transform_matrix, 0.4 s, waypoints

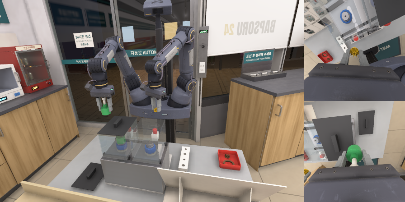R 539 -174 1119, 0 0 -100, 0 -100 0, 47. L 439 72 1087, 0 0 -100, -52 -85 0, 28. Base. Camera 1234 288 1460, -89 -27 -37, -26 96 -7
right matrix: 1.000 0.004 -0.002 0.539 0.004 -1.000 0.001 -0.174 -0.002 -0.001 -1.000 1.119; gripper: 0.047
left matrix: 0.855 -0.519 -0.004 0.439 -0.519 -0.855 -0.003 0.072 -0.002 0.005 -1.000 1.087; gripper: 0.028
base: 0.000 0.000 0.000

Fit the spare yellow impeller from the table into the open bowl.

right matrix: 1.000 0.004 -0.002 0.539 0.004 -1.000 0.000 -0.174 -0.002 0.000 -1.000 1.119; gripper: 0.032
left matrix: 0.963 -0.269 -0.005 0.498 -0.269 -0.963 -0.003 0.065 -0.004 0.004 -1.000 1.085; gripper: 0.019
